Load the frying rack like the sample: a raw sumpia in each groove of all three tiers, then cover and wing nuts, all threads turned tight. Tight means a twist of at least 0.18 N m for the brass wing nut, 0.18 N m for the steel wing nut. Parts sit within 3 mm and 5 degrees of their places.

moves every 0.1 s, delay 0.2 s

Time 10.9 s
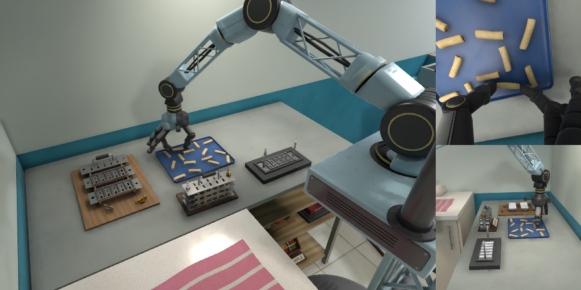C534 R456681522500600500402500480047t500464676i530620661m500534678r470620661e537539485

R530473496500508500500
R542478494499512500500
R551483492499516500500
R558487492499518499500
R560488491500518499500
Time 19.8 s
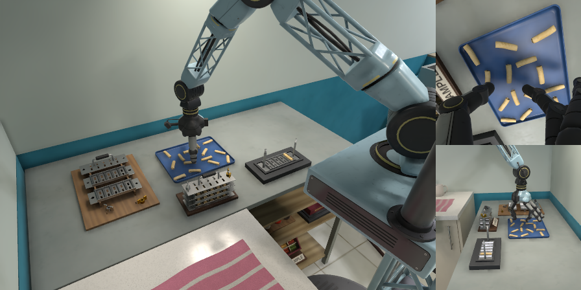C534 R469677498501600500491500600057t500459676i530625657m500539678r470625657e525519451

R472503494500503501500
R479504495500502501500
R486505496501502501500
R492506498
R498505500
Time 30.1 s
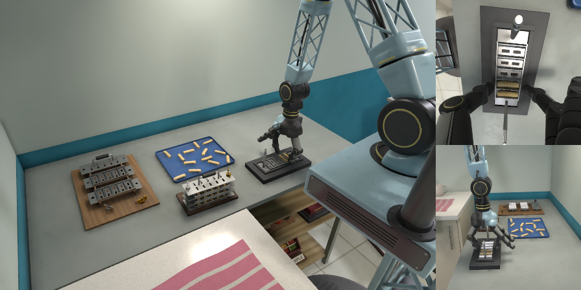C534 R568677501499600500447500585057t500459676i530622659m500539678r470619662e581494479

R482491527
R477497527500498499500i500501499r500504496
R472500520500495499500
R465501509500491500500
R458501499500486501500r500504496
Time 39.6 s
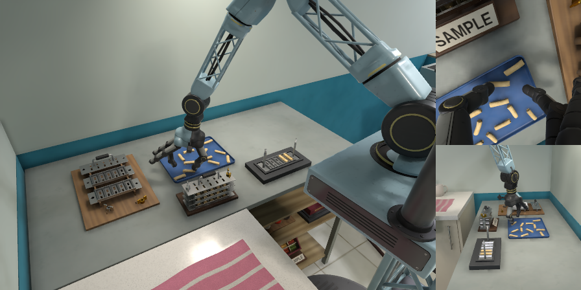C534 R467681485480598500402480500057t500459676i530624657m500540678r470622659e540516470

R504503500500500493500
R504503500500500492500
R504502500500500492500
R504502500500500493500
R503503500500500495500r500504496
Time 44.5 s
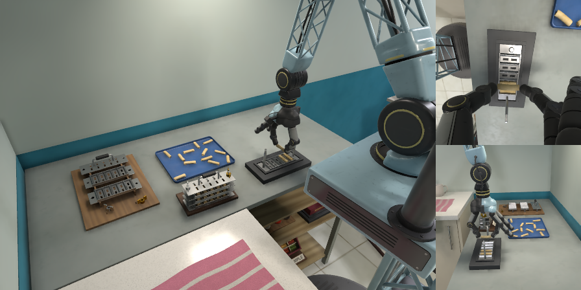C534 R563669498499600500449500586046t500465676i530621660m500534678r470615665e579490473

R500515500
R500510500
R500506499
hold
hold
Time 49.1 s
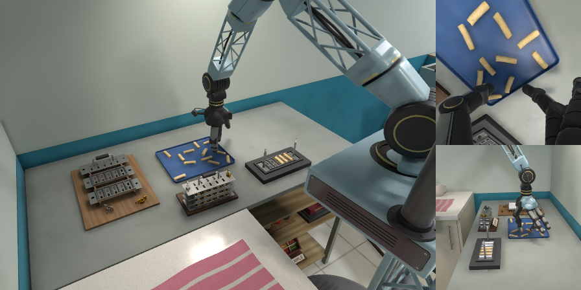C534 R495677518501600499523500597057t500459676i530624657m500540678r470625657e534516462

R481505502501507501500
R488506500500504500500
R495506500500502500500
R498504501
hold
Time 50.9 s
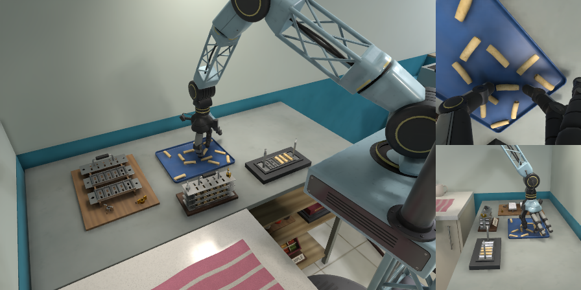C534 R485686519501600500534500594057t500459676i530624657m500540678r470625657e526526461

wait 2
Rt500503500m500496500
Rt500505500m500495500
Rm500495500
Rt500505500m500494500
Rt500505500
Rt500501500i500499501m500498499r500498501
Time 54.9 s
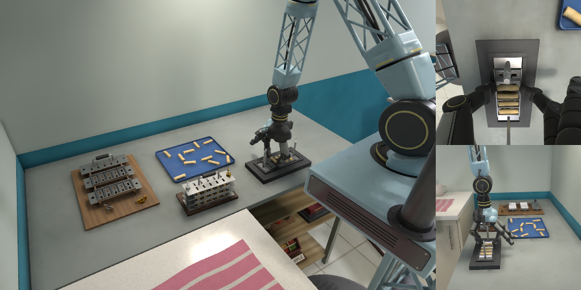C534 R557679494500600500456500590045t500464676i530621660m500533678r470619662e569496475

Rm500501500
hold
Rt500498500m500501499
Rm500502500
Rt500495500m500505500
Ri500502498r500503498
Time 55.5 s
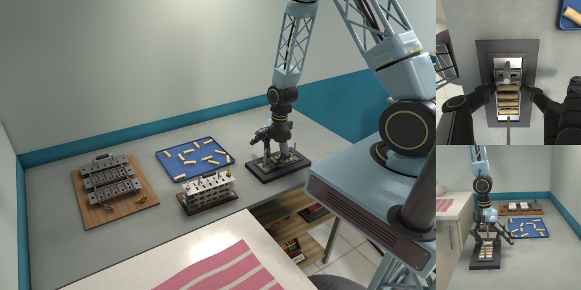C534 R557679494500600500456500590048t500463676i530621660m500535678r470619662e569496475

Ri500503498r500504496
Ri500503497r500504496
R500497500r500503497
R500491500
R500483499
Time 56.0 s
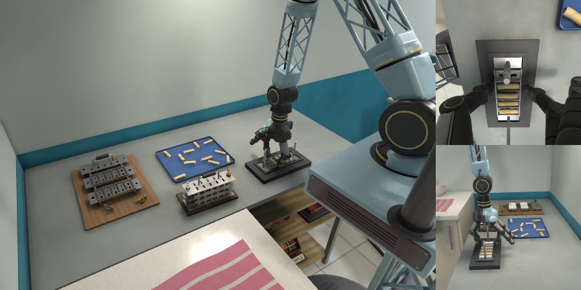C534 R557679494500600500456500590057t500459676i530623658m500539678r470623658e569496475

R500474499
R500464500
R500455500
R497453500499498500500
R492459501499496500500
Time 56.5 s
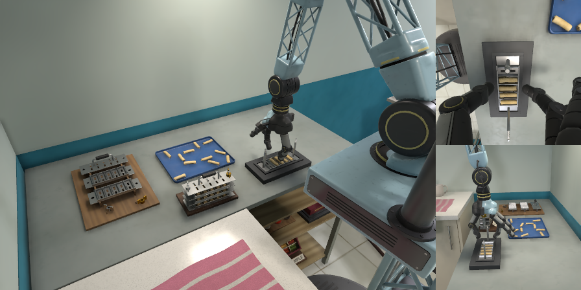C534 R557665494500600501456499590057t500458676i530624657m500539678r470624657e577484462

R485470502500494500500
R478481502500491499500
R470494501499488499500
R462506502499485500500
R456514503500482500500
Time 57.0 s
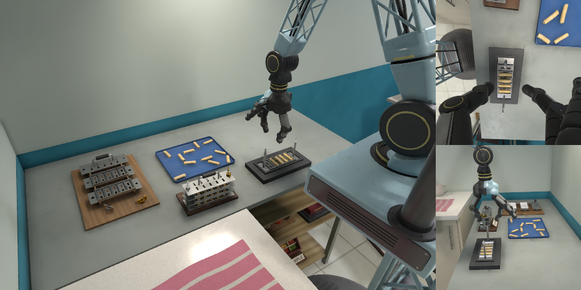C534 R550648495500600500446500584057t500458676i530624657m500539678r470624657e580477452

R451517502500480500500
R449519502500479500500
R449520503500479501500
R449520502500479501500
R449519502500479501500
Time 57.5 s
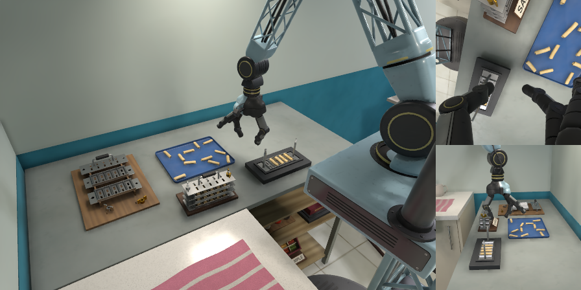C534 R524656496501600500420501560057t500458676i530624657m500539678r470624657e565488459

R448519502500478501500
R449520503500479501500
R451520503500479501500
R453519502501480501500
R456516502501482501500
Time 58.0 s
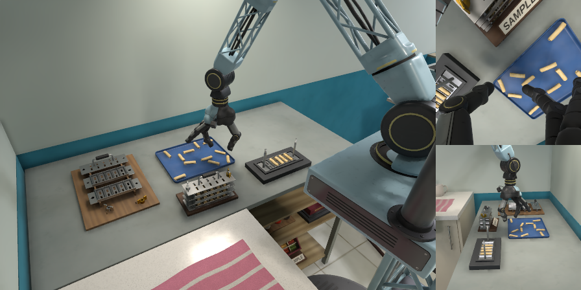C534 R497667497501600499403501524057t500458676i530624657m500539678r470624657e550503467

R462514502500484501500
R468513502500487501500
R474513501500489501500
R479511500500491501500
R485510501501494501500
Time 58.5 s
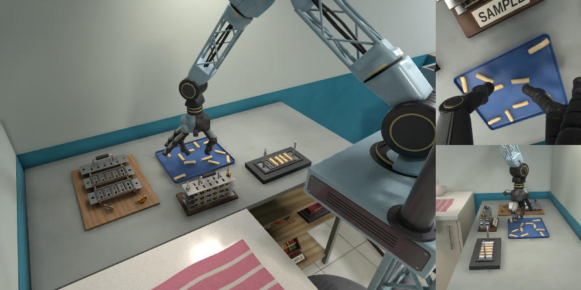C534 R476675498501600500400501494057t500458676i530624657m500539678r470624657e541516471

R490508501501496501500
R495507500
R499505500
hold
hold
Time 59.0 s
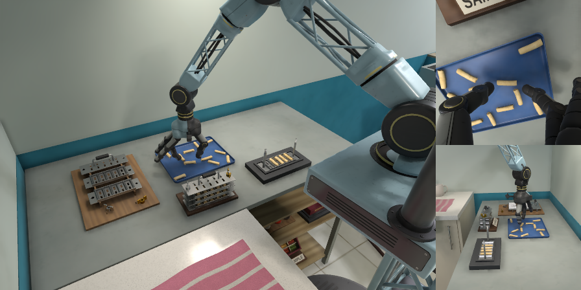C534 R470680498500600500401500485057t500458676i530624657m500539678r470624657e537521472

hold
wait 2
R500503501500501500500
R501507501499502500500
R501511501499502500500
R501512501
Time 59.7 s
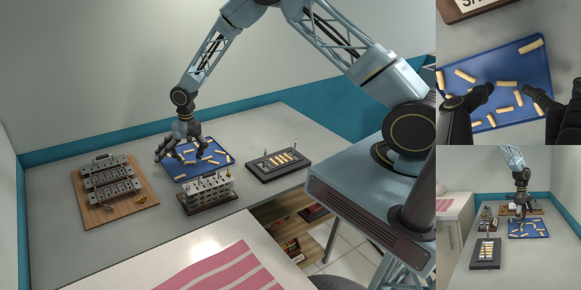C534 R470681498500600500401500486057t500458676i530624657m500539678r470624657e537522473

R500509500
R500505500
R500502500
hold
hold
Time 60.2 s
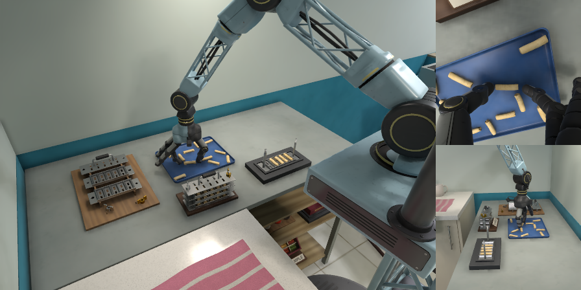C534 R470685499500600499401500487057t500458676i530624657m500539678r470624657e536525474

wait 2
Rt500504500m500497501
Rt500505500m500495501
Rt500505500m500495500
R501500500t500506500m500494500
Rt500502499m500498499
Ri500498502m500497499r500498502
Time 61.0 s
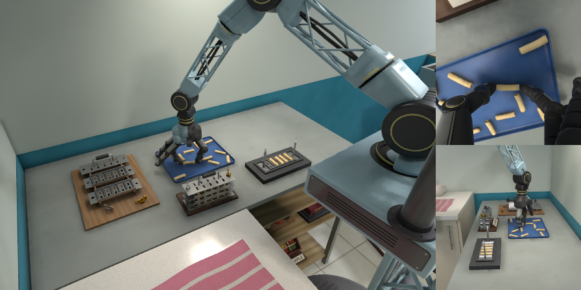C534 R470685499500600500401500487048t500464676i530624657m500535678r470624657e536525474

R500497500i500496503r500497503
R500491500t500502500i500496504r500496504
R502483500500502500500i500496503m500498500r500496503
R506475500500503500500r500498502
R515471499500506500500i500499500
R526470498500511500500r500499501
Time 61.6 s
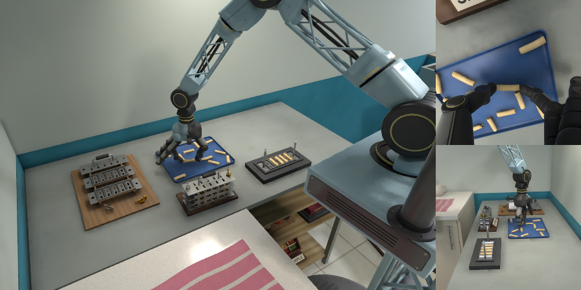C534 R471680498500600500401500489047t500464676i530619662m500534678r470619662e538520472

R537473497500516500500i500506495r500501499
R544477496500519499500
R549480496500521499500r500501499
R551481496500522500500r500499501
R552481496500522499500
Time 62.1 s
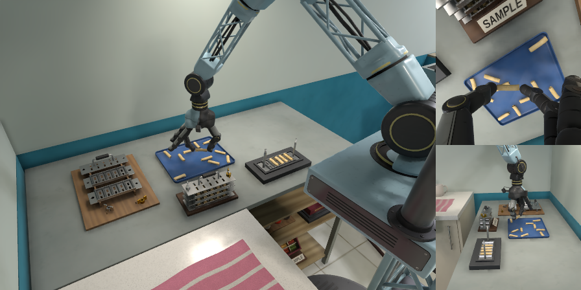C534 R488666497500600500401500515047t500464676i530617664m500534678r470620661e550502465

R552481496499522499500m500497500
R551482496499522499500r500501499
R551482495499521499500
R551481495500521499500
R550481495500522499500
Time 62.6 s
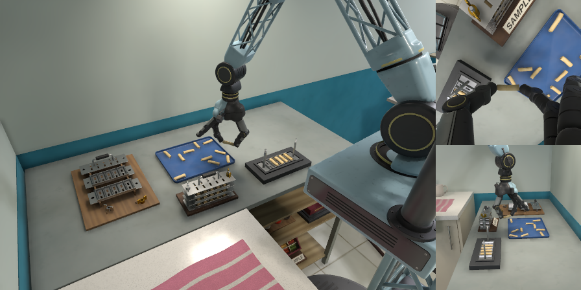C534 R516656495500600500416500554046t500464676i530617664m500534678r470619662e565487458

R549483496500521499500
R546487497499519499500
R540494497499517499500
R532503497500514499500
R524515498500510499500
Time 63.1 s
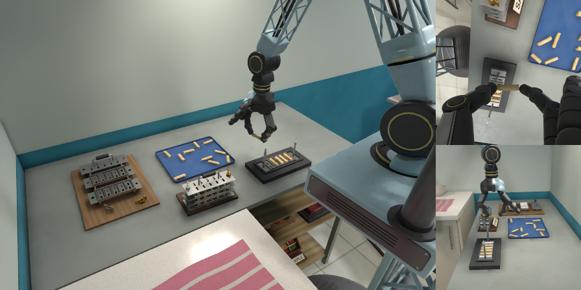C534 R542648493500600500442500581046t500464676i530617664m500533678r470618663e579477451

R517527499500507499500
R511536500500504500500
R505541499500502500500
R502540499
R500535500
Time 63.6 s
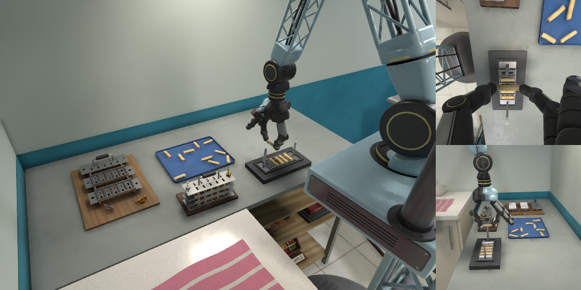C534 R552661492500600500455500589046t500464676i530617664m500533678r470618663e574485461

R500527500
R500521500
R500515500
R500510500
R500505500
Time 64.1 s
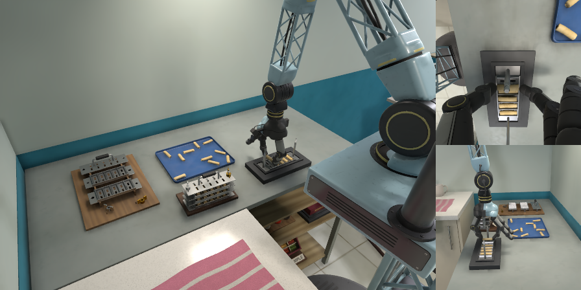C534 R552677492500600500455501589046t500464676i530617664m500533678r470618663e566495472

hold
hold
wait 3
R500500499
hold
R500501499
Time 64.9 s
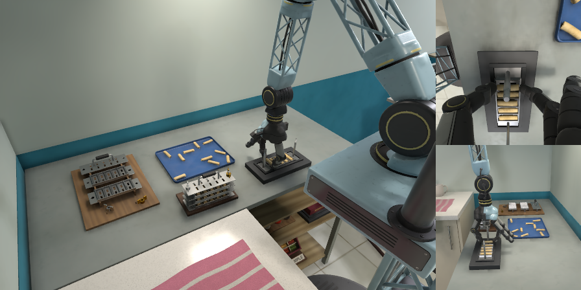C534 R552679492500600500455500589045t500464676i530617664m500533678r470618663e566496472

hold
hold
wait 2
Rt500498501m500501500r500501499
Rt500484505i500499500m500510502r500494504
Rt500464505i500489507m500531504r500484510
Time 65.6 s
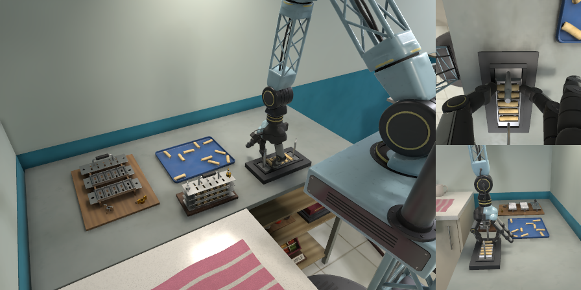C534 R552679491500600500455500589046t500464676i530617664m500533678r470618663e566497473

Rt500452500i500479512m500548502r500483510
Rt500461497m500540499r500483508
Rt500475495i500493503m500524496
Ri500498500m500513496
Rt500493497i500502497r500499499
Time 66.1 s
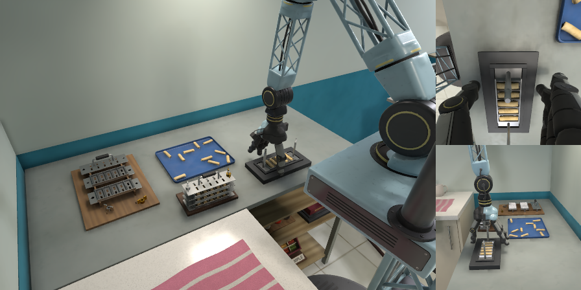C534 R552679491500600500455500589140t500417679i530592679m500581681r470593679e566497473

Rt500494498i500501499
R500496500t500500499i500498498m500497500r500497500
R500490500t500505499i500494498m500493500r500493500
R500481500t500510500i500491499m500490500r500491500
R500471499t500510499i500492498m500490499r500490499
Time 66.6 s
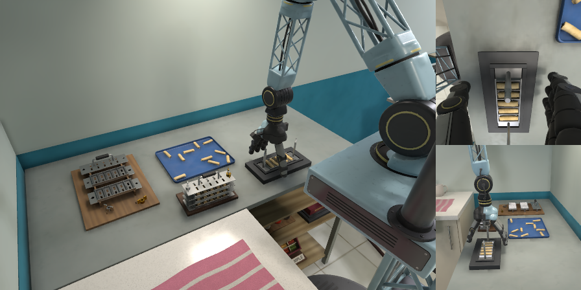C534 R552678492500600500455500589152t500410676i530587680m500587679r470588678e567495471

R497462499t500509499i500492499m500490499r500490499
R492457497t500508500i500491500m500490500r500490500
R484459495t500507500i500490500m500490500r500490500
R474466493t500507500i500489500m500489500r500489500
R462477490500499500500t500507500i500489500m500489500r500489500
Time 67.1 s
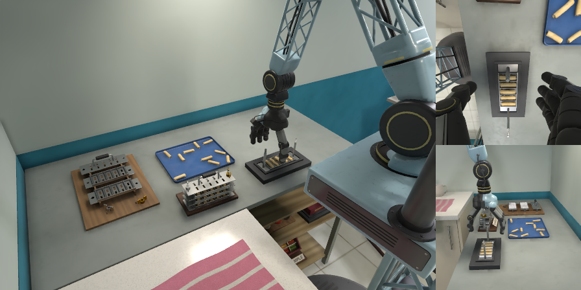C534 R549657490500600500455500589121t500424676i530571678m500569678r470570678e575481455

R450487486t500508500i500489500m500489500r500489500
R442493483t500508500i500489500m500489500r500489500
R437496481500499500500t500509500i500489500m500488500r500488500
R435497481500499500500t500509500i500489500m500488500r500488500
R435498481t500510500i500489500m500495500r500495500
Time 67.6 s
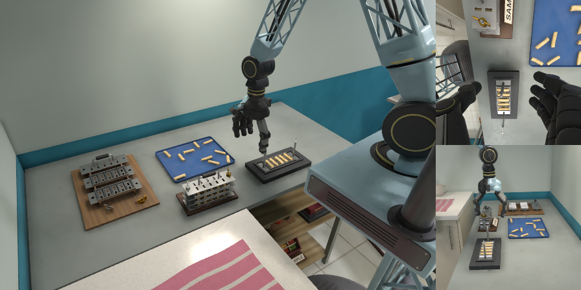C534 R525650483500600500454500589097t500434676i530556678m500554678r470555678e565481443

R435498481500499500500t500510500i500495500m500495500r500495500
R435498481t500510499i500495500r500496500
R435497481500499501500t500510499
R435497481t500500499i500499500m500499500r500499500
R435497480t500505500i500496500m500496500r500496500
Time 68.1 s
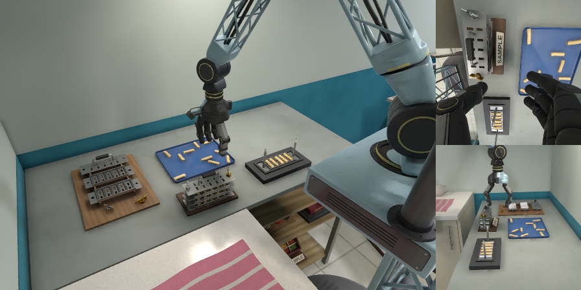C534 R490648473501600500453501588073t500447676i530545678m500544678r470545678e548489436

R435498480500499501500t500501500i500499500m500499500r500499500
R435498481t500505500
R436497481501499501500t500504500i500499500m500499500r500499500
R436497481t500509499i500496499m500496499r500495499
R435497480500499501500t500502500i500501500m500501500r500501500
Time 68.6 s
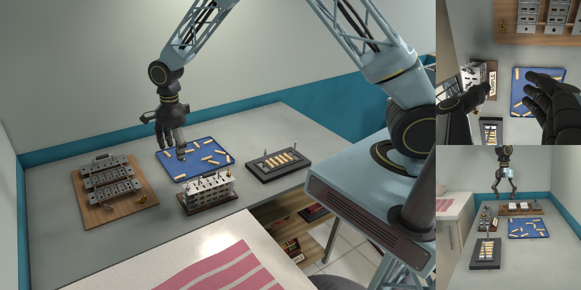C534 R455647462501600500452501588067t500452676i530542678m500542678r470543678e531501430

R436499481r500502500
R440500483500499501500
R448506484
R457514487
R469525491
